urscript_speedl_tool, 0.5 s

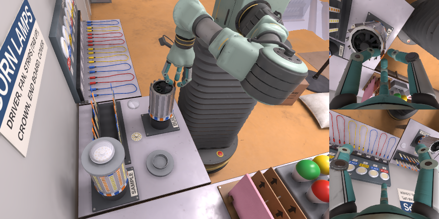R -145 211 835, 0 100 0, 9 0 -100, 142, tips 0 -82 147, 71 41 147, -71 41 147. L 73 455 546, -5 100 2, 26 -1 97, 19, tips 0 17 147, 15 -9 146, -15 -9 146. Base. Camera 1449, 5 75 66, 100 -7 0

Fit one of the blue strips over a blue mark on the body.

speedl(in_tool([0.000, 0.000, 0.000, 0.00, 0.00, 0.00]), a=5) # right
rq_move(0) # right
set_thumb([0.000, 0.000, 0.000]) # right
set_index([0.000, 0.000, 0.000]) # right
set_middle([0.000, 0.000, 0.000]) # right
speedl(in_tool([0.071, -0.087, -0.035, 0.00, -0.02, 0.00]), a=5) # left
rq_move(220) # left
set_thumb([0.000, 0.002, 0.000]) # left
set_index([0.000, 0.000, 0.000]) # left
set_middle([0.000, 0.000, 0.000]) # left
set_base([0.000, 0.000, 0.000])
